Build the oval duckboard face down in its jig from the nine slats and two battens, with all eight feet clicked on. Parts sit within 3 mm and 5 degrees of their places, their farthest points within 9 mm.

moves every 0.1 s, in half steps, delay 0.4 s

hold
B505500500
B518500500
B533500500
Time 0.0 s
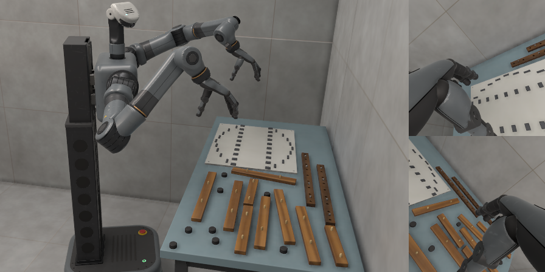C522 R513622599499600501599500516096t517487622i529606624m506607625r482607621e429637576 L549620719500600500401500485096t517513622i529394623m506393625r482393621e473588787

B542500500
B540500500
B529500500
B513500500
hold
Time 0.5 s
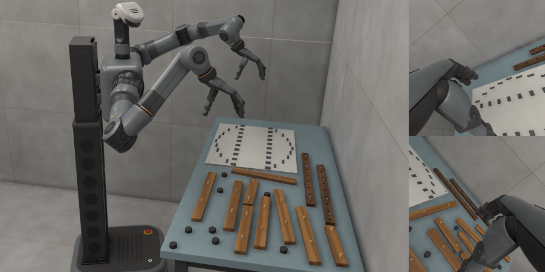C522 R522622600500600501599500515096t517487622i529606624m506607625r482607621e436637577 L557619720501600500401501485096t517513622i529394623m506393625r482393621e480588788

hold
hold
hold
hold
hold
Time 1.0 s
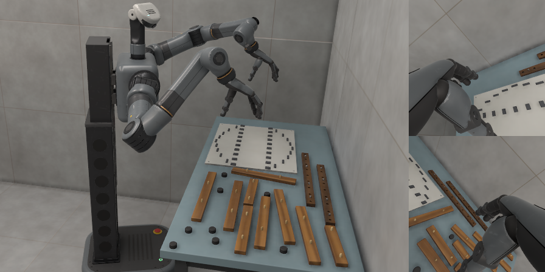C522 R533622602499600501599501516096t517487622i529606623m506607625r482607621e449637579 L569620722500600500401500485096t517513622i529394623m506393625r482393621e493588790

hold
hold
hold
hold
Rr500499500
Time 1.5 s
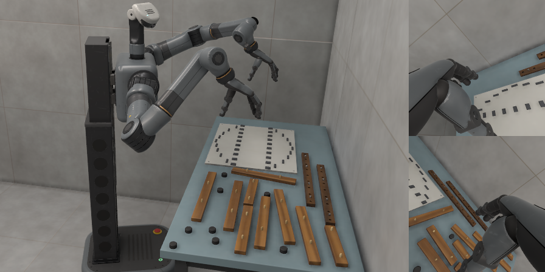C522 R534623602499600501599501516096t517487622i529606623m506607625r482607621e448637579 L569620722500600500401500485096t517513622i529394623m506393625r482393621e493588790

Rr502480501
Rr504448488
Rr505437459
Rr503456448
Rr501483459
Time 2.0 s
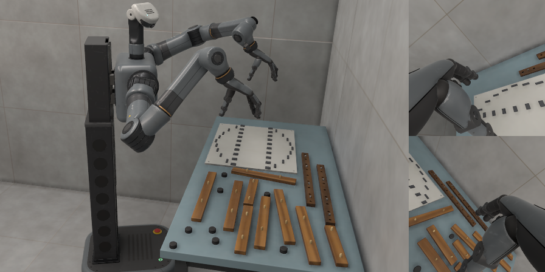C522 R533623602499600501599501516096t517487622i529606623m506607625r482606621e448637579 L569620722500600500401500485096t517513622i529394623m506393625r482393621e493588790

hold
Rr500500494
R499500498t500502501i500498501m500497500 L499500502
R504508491500502500500t500508502i499492501m500492500 L495502512500498500500
R511518478500506500500t500511502i499489501m500488500 L488504524500496500500
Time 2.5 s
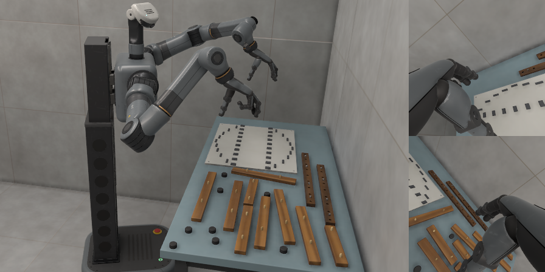C522 R533622602499600501599501516096t517487622i529606623m506607625r487540571e448637579 L569620722500600500401500485096t517513622i529394623m506393625r482393621e493588790

R520536459499510498500t500511501i499488500m500488500 L476510548500490500500
R528552444499512498500t500512500i499489500m500488500 L465514570500486500500
R532566437499514498500t500510500i499488500m500488500 L458518582500484500500
R534576435499516496500t500510500i499488500m500488500 L456520589501480502500
R532582435499516496500t500512500i499488500m500488500 L457524591501478502500
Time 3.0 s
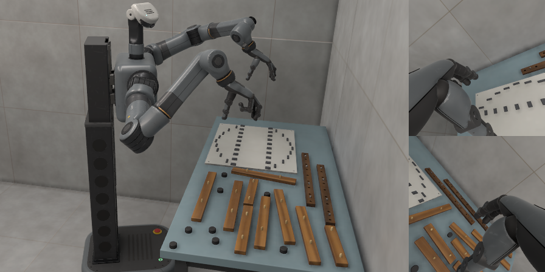C522 R534624600499600501599501514089t517494624i528598625m506600625r487540567e448638579 L567620724500600500401500483096t517513622i529394623m506393625r482393621e491588792

R530584438499514496500t500511500i500495500m500495500 L455526591501478502500
R530586442499514498500i500495500m500495500 L454526590501476502500
R528588444499514498500t500501500r500500499e490516507 L456526589501474502500
R528592444499512498500t500508499i499492499m500492499r500500497 L456528589500472500500
R527592447499512498500t500501500i500499500m500498500r500500499 L456530587500472500500
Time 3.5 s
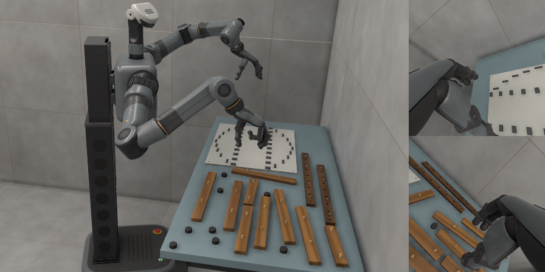C522 R544645582502600501600498499050t517512624i526578625m506579625r487540567e443644581 L555627749500600500406500465096t517513622i529394623m506393625r482393621e479589809

R525594449499512498500t500507499i500497500m500497499 L456532589501472502500
R524594452499512498500t500498500i500503500m500502500r500500502 L458534588501470502500
R523590456499510498500i500502500r500500501 L458534588501468502500
R521584463498508499500 L456536589501466502500
R514562475498506499500 L458536587500466500500
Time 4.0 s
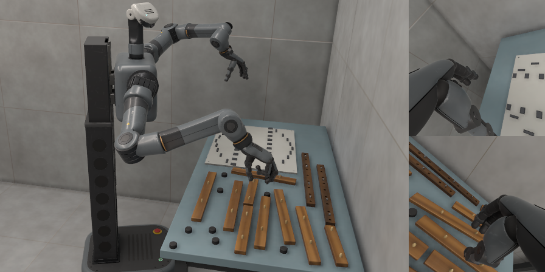C522 R551670567502600501599498487037t517520624i526573624m506574624r487540565e442649583 L543634773501600500418500442096t517513622i529394623m506393625r482393621e461591822

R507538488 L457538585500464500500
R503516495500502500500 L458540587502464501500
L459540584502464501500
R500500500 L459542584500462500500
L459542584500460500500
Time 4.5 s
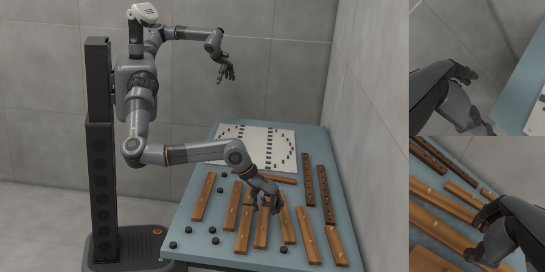C522 R556691557503600500598497480040t517519623i526575625m506575624r487540567e446655586 L531644798500600499440500420096t517513622i529394623m506393625r482393621e443593827

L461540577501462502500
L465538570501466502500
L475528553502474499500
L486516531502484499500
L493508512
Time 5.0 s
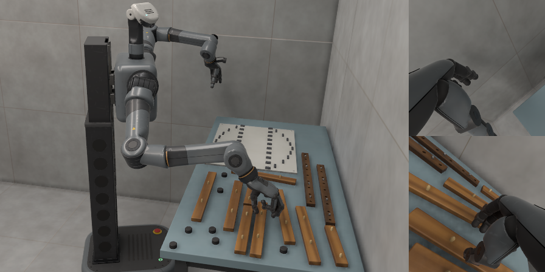C522 R556692557503600500598498480040t517519623i526575625m506575624r487540567e446656586 L520656820500600500473500404096t517513622i529394623m506393625r482393621e431594828

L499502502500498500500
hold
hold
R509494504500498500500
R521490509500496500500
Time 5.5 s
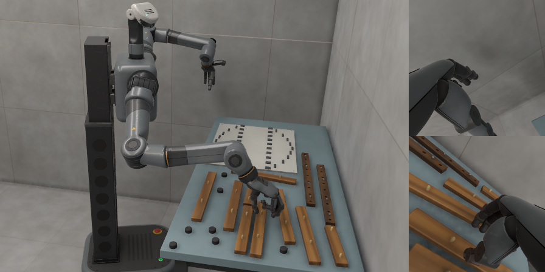C522 R556692557503600500598498480040t517519623i526575625m506575624r487540567e446656586 L515661831500600500490500401096t517513622i529394623m506393625r482393621e428594828

R543492519500490500500
R562496530500484500500
R572506534500484500500
R567518531499484498500
R543524519499490498500
R517526510500496500500
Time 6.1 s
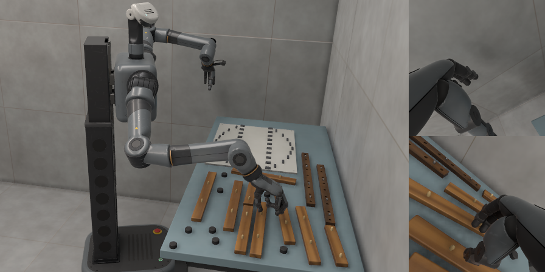C522 R561691559503600501599498484040t517519623i526575625m506575624r487540567e451655586 L515661830500600500490500401096t517513622i529394623m506393625r482393621e428594828

R503526503
R500526500t500503500i500498500m500498500
R500522500t500505500i500495500m500496500
R500516500
Rt500504500i500495500m500496500
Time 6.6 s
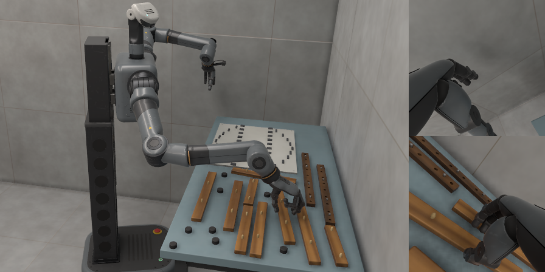C522 R575696566502600501600498495040t517519623i526575625m506575624r487540567e464654589 L515661830500600500490500401096t517513622i529394623m506393625r482393621e428594828

R498504501t500499500i500501500m500499500
Rt501509498i500496499m500496499r500500499
Rt502520495i499491498m500492498r500500497
R499500498t502526492i499487497m500489496
R499488498t502524493i499488497r500500497
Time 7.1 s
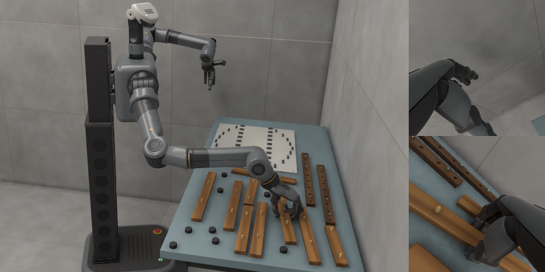C522 R575700566503600501600497495033t517522624i526571625m506571624r487540567e464656590 L515661830500600500490500401096t517513622i529394623m506393625r482393621e428594828

R501474504500498500500i499488497r500500497
R499452527500490500500t502521494r500500497 L498500501
R497440557502484499500m500490497r500500497
R496454584502476501500t502519495i499490498m500491497r500500497
R495476601503470503500t502518496m500491498
R495492607503466503500t502517496m500492498r500501498
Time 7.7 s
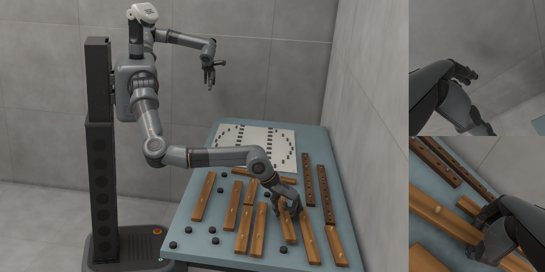C522 R575698566502600501600498495030t517524623i526570624m506570624r487540563e464655589 L515661830500600500490500401096t517513622i529394623m506393625r482393621e428594828

R496498611504466501500i499491498r500501498
R496498611504468501500t502516496
R493498610502468499500i499492498r500501499
R493498610500466500500t502515497m500493498
R494500612502466499500r500501499
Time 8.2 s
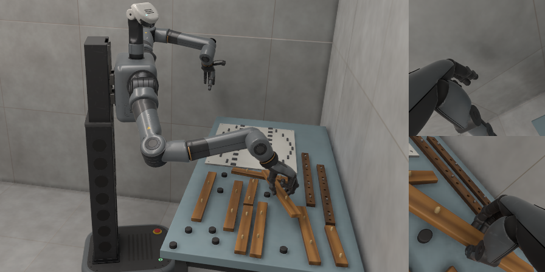C522 R573689589500600503598499519030t517524623i526570625m506570624r487540559e462655588 L515661830500600500490500401096t517513622i529394623m506393625r482393621e428594828

R495500609502468499500r500501499
R496498611501468498500
R494498612499466498500
R493498610500468500500
R495498607502468499500t502514497i499493499m500494498
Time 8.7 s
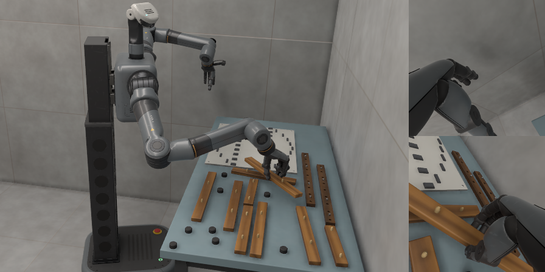C522 R572689619500600504587498548030t517523623i526570625m506570624r487542557e465657591 L515661830500600500490500401096t517513622i529394623m506393625r482393621e428594828

R495498607502468499500
R493498610501468498500
R494498612501466498500t501514497
R493498610500466500500
R495498607500468500500
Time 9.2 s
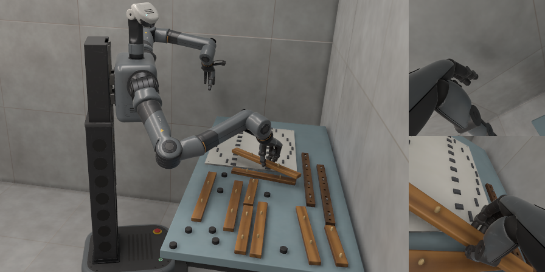C522 R570689650500600504568498573030t517523624i526570625m506570624r486543556e474660596 L515661830500600500490500401096t517513622i529394623m506393625r482393621e428594828

R495498609501468498500
R495500607501468498500t501513497i500493498m500495498
R493504604500470500500t501512497
R494510591500474500500
R496518561501482498500t501513497
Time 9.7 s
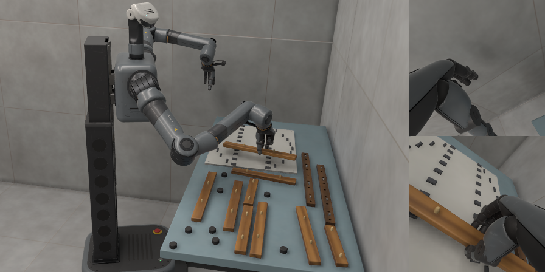C522 R568688680499600503542497591030t517523624i526570625m506570624r486543556e488661608 L515661830500600500490500401096t517513622i529394623m506393625r482393621e428594828

R498520530501492498500t501516496i499492498m500494498
R498512509502496499500t502517496m500493498
R498504501
hold
hold
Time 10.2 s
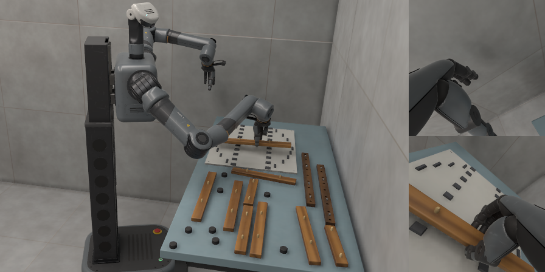C522 R566691705500600503517497598030t517523623i526570625m506570624r486543556e499661622 L515661831500600500490500401096t517513622i529394623m506393625r482393621e428594828

R499502498501502504500
R499506496500502508500
R499510496500502506500
R500512500
R500512500
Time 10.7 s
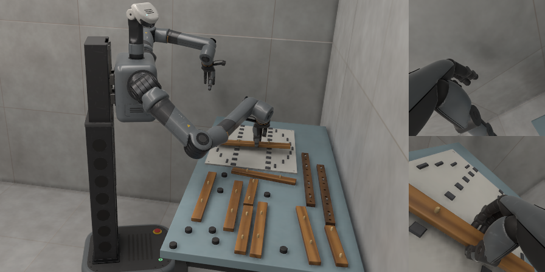C522 R566693707500600504516496599030t517524623i526570625m506570624r486543556e499662623 L515661831500600500490500401096t517513622i529394623m506393625r482393621e428594828

R500512500
R500510500
R500508500t501513498i500494499m500495499
R500506500t500504500i500498500m500498500
Rt500499500i500501500m500501500
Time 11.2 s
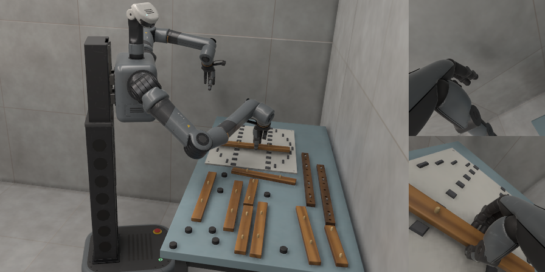C522 R566696706496600504517497598030t517524623i526570625m506570624r486543556e499663624 L515661830500600500490500401096t517513622i529394623m506393625r482393621e428594828

R501504502t500499500i500501500m500501500
R501504502501500502500t500498500i500502500m500502500
Rt500498500i500503500m500503500
Rt500498500m500502500
R499500498t500498500
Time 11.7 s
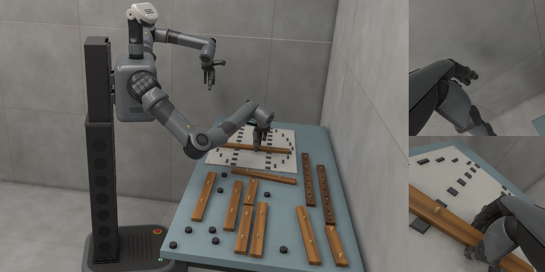C522 R566697706497600504517497598032t517522624i526571625m506571624r486543556e499663624 L515661830500600500490500401096t517513622i529394623m506393625r482393621e428594828

R499490498t500498500
R500474494
R501460473499502498500r500498504
R500456446499504498500i500501500m500501500r500499505
R498470419499506498500r500500507
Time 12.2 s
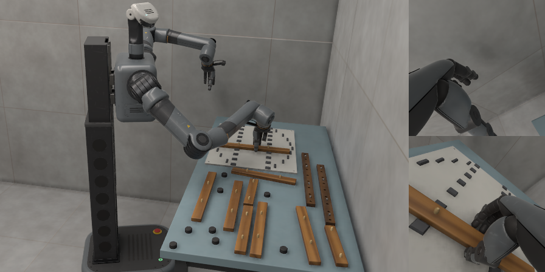C522 R566697706496600504517497598038t517520624i526574625m506574624r486543556e499663624 L515661831500600500490500401096t517513622i529394623m506393625r482393621e428594828

R497490401499506496500r500499506
R498502395501506496500r500499505
R498504395501508496500
R498506395499508498500r500500502
R498506395498506501500
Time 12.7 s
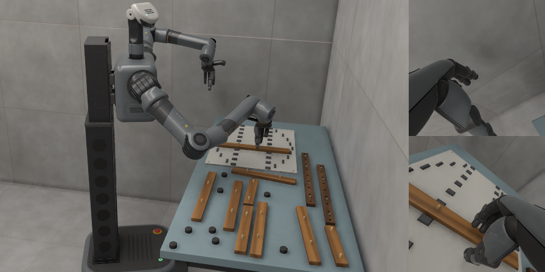C522 R566689696497600503520497598039t517519624i526575625m506574624r487542561e496660617 L515661831500600500490500401096t517513622i529394623m506393625r482393621e428594828

R500506394499506502500
R500504396501508502500
R500504402500506500500
R499504413498506501500
R499506438
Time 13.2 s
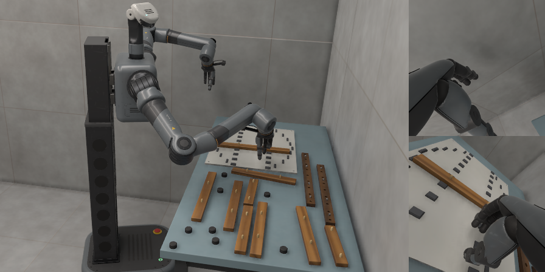C522 R566690667501600504527496596040t517519624i526575625m506575624r487541566e484659602 L515661830500600500490500401096t517513622i529394623m506393625r482393621e428594828

R501508465500502500500
R500506484
hold
hold
hold
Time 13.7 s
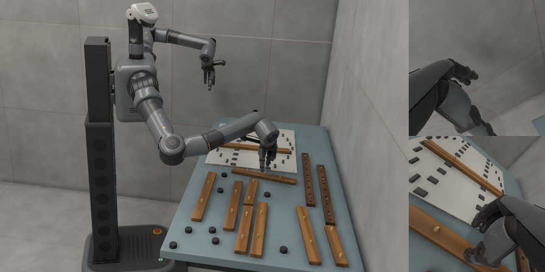C522 R566692642500600504532496595040t517519624i526575625m506575624r487541567e476655594 L515661830500600500490500401096t517513622i529394623m506393625r482393621e428594828

R501510502
R501522502498500501500
R498528501
R500526500t500503500i500497500m500498500
R500522500t500505500i500495500m500496500
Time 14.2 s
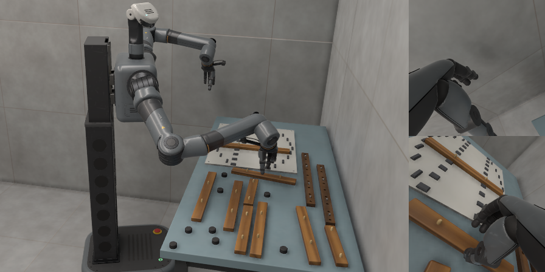C522 R566693640500600504532496595040t517519624i526575625m506575624r487541567e476655594 L515661830500600500490500401096t517513622i529394623m506393625r482393621e428594828

R500516500t500505500i500495500m500496500
Rt500504500i500495500m500496500
Rt500504500i500498500m500499500
Rt501514497i499493498m500495498r500500498
R500500500t502524493i499489497m500491497r500500497
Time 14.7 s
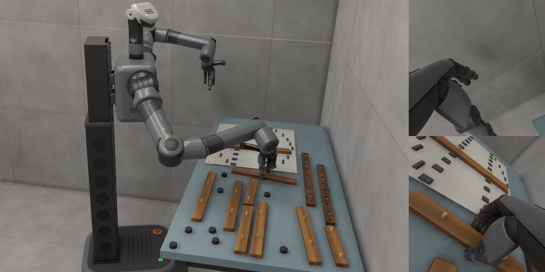C522 R566699640500600503532497595034t517522624i526572625m506572624r487541567e475657595 L515661830500600500490500401096t517513622i529394623m506393625r482393621e428594828

R500488500t502522494
R501472504t502520494m500490497r500500497
R502456520t502518495r500500497
R502450543t502517496i499490498m500491498
R503462572500498500500t502516496m500492498r500500497
R504478596501496502500i499491498
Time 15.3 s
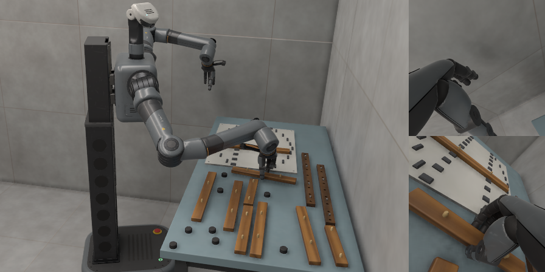C522 R566698640500600503532497595030t516524623i526570625m506571624r487541564e475657595 L515661830500600500490500401096t517513622i529394623m506393625r482393621e428594828

R507488606501494502500t502515497m500493498r500500497
R507490606t502514497i499492498r500501497
R505490607502496499500
R503488609501496498500t502514497m500494498
R505488607499496498500r500501499
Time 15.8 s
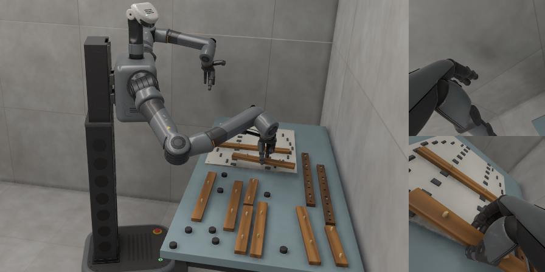C522 R567689658499600503530497595030t516524623i526570625m506570624r487541560e481657598 L515661830500600500490500401096t517513622i529394623m506393625r482393621e428594828

R505490607500496500500t502513497i499493498
R504490605502496499500 L500500500
R505490607502496499500
R506490604502496499500
R505492607499496498500t502515497i499492499m500494498
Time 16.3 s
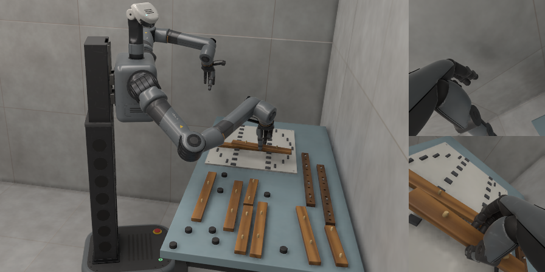C522 R568686688499600503526498596030t516523624i526570625m506570624r487542557e493659610 L515661830500600500490500401096t517513622i529394623m506393625r482393621e428594828

R505492607499496498500
R505492607502496499500
R504492605502496499500
R504494605501496498500
R507498606501496498500t501513497i499493498
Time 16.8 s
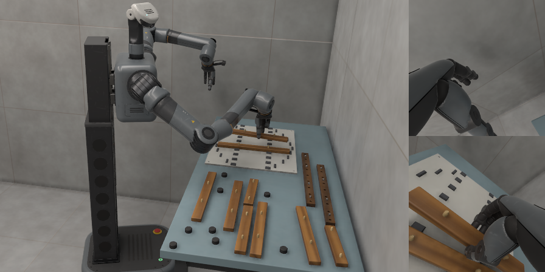C522 R569684717499600502522498597030t517523624i526570625m506570624r486542556e504658628 L515661830500600500490500401096t517513622i529394623m506393625r482393621e428594828

R506506604499496498500m500495498
R504526588500496500500t501512497
R502542568502496499500
R502542539t501513497m500494499
R502534514t502515497i499492499
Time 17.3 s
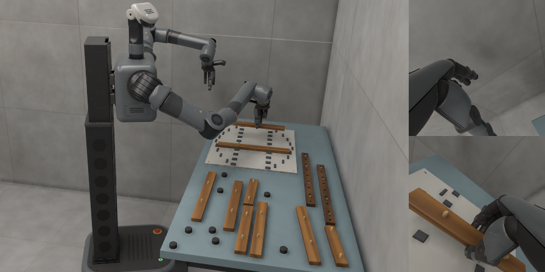C522 R571683746500600503518497598030t517523624i526570625m506570624r486542556e512653651 L515661830500600500490500401096t517513622i529394623m506393625r482393621e428594828

R502518501t502516496i499492498m500493498
hold
Rt501515497
Rt501514497m500494498
R499500498
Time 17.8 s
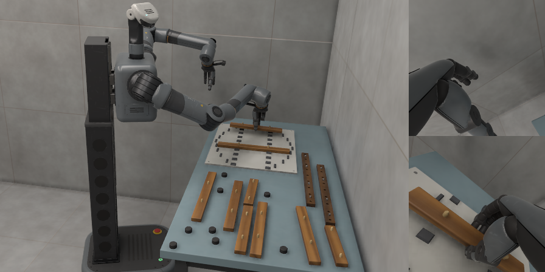C522 R571693759500600503516497599030t517523623i526570625m506570625r486542556e512650666 L515661831500600500490500401096t517513622i529394623m506393625r482393621e428594828

R499506496501500498500
R499512496501500496500
R499514496
R499512498
R500510500
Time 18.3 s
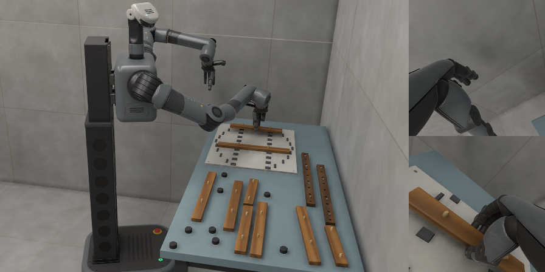C522 R571693759500600503516497599030t516523624i526570624m506570624r486542556e511651666 L515661830500600500490500401096t517513622i529394623m506393625r482393621e428594828

R500510500t501511498i500495499m500495499
R500506500t500504500i500498500m500498500
R498502501t500499500i500501500m500501500
R498502501t500499500i500501500m500501500
R500502500t500498500i500502500m500502500
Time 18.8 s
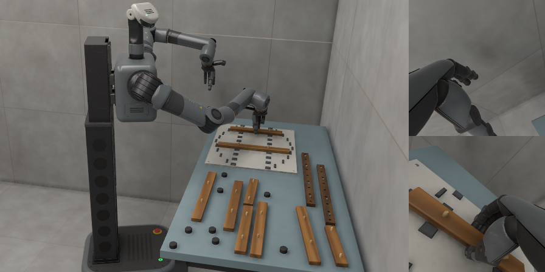C522 R571697759502600503516496599030t516523624i526570624m506570624r486542556e510652665 L515661830500600500490500401096t517513622i529394623m506393625r482393621e428594828

Rt500498500i500502500m500503500
Rt500497500i500503500
Rt500496500
R500500500
R500488500t500496500
R497470497500498500500
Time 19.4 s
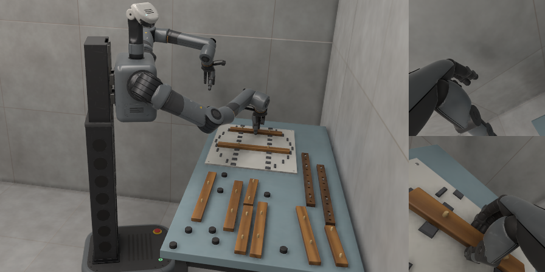C522 R571697759502600503516496599035t516521624i526572625m506573625r486542556e510653666 L515661830500600500490500401096t517513622i529394623m506393625r482393621e428594828

R486450481500490500500t500499500r500499504
R472438460499482502500t501501500r500498506
R457454435497472505500r500498508
R446476417497464505500m500501500
R441492406497462505500t500501500r500500504
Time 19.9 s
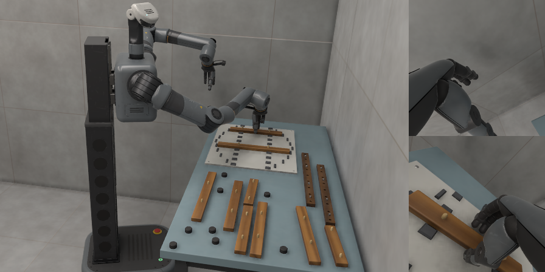C522 R571694759502600503515496599041t516517624i526575625m506574625r486542556e511652665 L515661831500600500490500401096t517513622i529394623m506393625r482393621e428594828

R441500406498462507500
R440504405498460507500
R442504404499462504500r500500501
R444502403501464502500
R446504403501464502500
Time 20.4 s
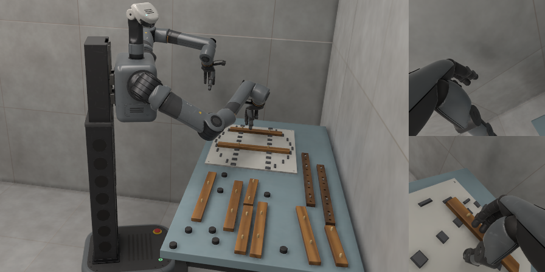C522 R559685741499600502489498599041t517518624i526575625m506575625r487540565e511655648 L515661830500600500490500401096t517513622i529394623m506393625r482393621e428594828

R447504400501464502500
R449504400501466502500
R451502399499468502500
R453502399499468502500e464488431
R454504401501468502500e462480430
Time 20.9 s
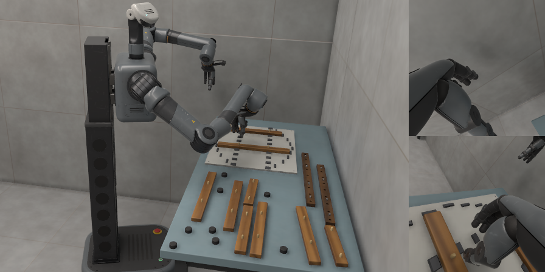C522 R544685715497600501456498590040t517518624i526575625m506575625r487540567e504659628 L515661830500600500490500401096t517513622i529394623m506393625r482393621e428594828

R455504398501470502500e460462424
R459502397501472502500e458452424
R460502395500472500500e456440425
R461502397500474500500e455442436
R463502396499474502500e452434439
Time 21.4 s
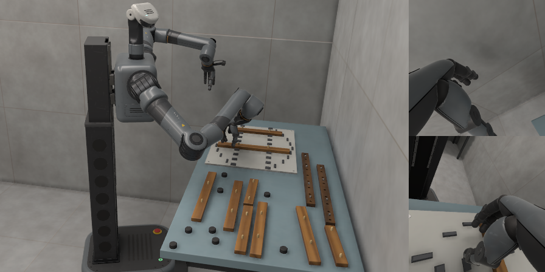C522 R531686687497600501431497573040t517518624i526575625m506575625r487540567e493657609 L515661830500600500490500401096t517513622i529394623m506393625r482393621e428594828

R465502396499476502500e452428447
R466502393501476502500e448430454
R468502393501478502500
R469502395501478502500
R471500394500480500500
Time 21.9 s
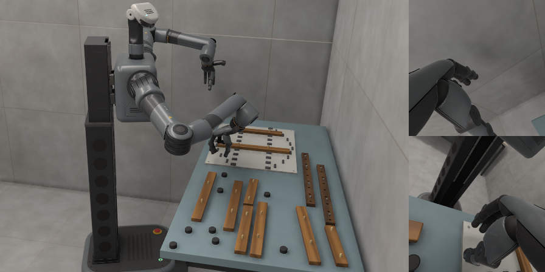C522 R521687659497600501415497553040t517518624i526575625m506575625r487540567e481642590 L515661830500600500490500401096t517513622i529394623m506393625r482393621e428594828

R474500393500482500500
R476502390498482501500
R476502392498482501500e476402505
R480506400500484500500e493388519
R484512411500486500500e518390536
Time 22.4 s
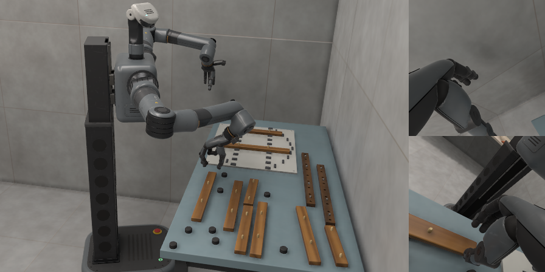C522 R512688630496600502407496535040t517518624i526575625m506575625r487540567e466623580 L515661830500600500490500401096t517513622i529394623m506393625r482393621e428594828

R490518441e517442522
R497516468498496501500
R496514487
hold
hold
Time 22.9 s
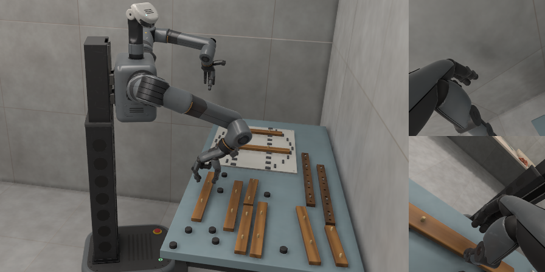C522 R506690602496600502402495521040t517518624i526575625m506575625r487540567e462596583 L515661830500600500490500401096t517513622i529394623m506393625r482393621e428594828

hold
hold
hold
R499512498e490532488
R501524498500498500500e482558480
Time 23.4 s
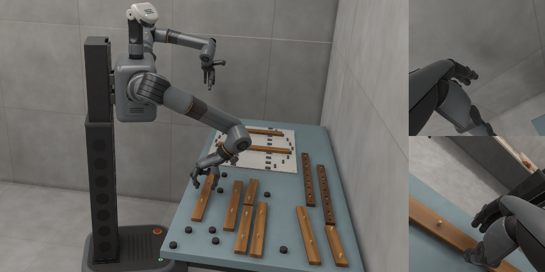C522 R506692598495600501402495519040t517518624i526575625m506575625r487540567e462597582 L515661830500600500490500401096t517513622i529394623m506393625r482393621e428594828

R501530498e485558483
R502528499t500503500i500497500m500497500e491544490
R501522502t500505500i500495500m500495500e496528495
R501516502t500505500i500495500m500495500e497520497
Rt500505500i500495500m500495500e499514498
